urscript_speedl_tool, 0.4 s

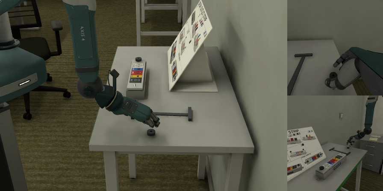R 6 636 981, 33 81 49, 83 0 -56, 26, tips 15 19 124, 15 75 125, 7 44 74. Base. Camera 1536, -1 48 88, 100 2 0

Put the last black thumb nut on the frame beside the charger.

speedl(in_tool([-0.009, 0.009, 0.009, -0.02, 0.00, 0.02]), a=5)
rq_move(186)
set_thumb([0.000, 0.000, 0.000])
set_index([0.000, 0.000, 0.000])
set_middle([0.000, 0.000, 0.000])
set_base([0.000, 0.000, 0.000])
